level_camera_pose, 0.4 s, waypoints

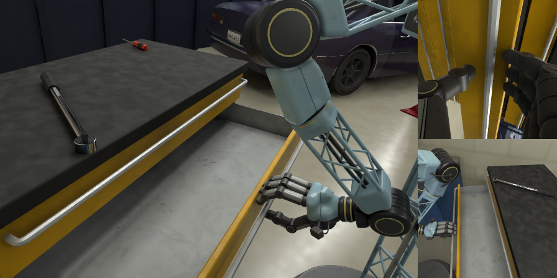R 210 558 657, -83 37 43, -33 -93 17, 48, tips 0 -31 176, 30 31 178, 0 40 178, -30 40 178. Camera 1441, 4 49 87, 100 -8 0
R553639414417537543467407517048t500500500i500500500m500500500r500500500

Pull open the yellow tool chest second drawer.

R553639414417537542467407517030i500498500m500489499r500489500
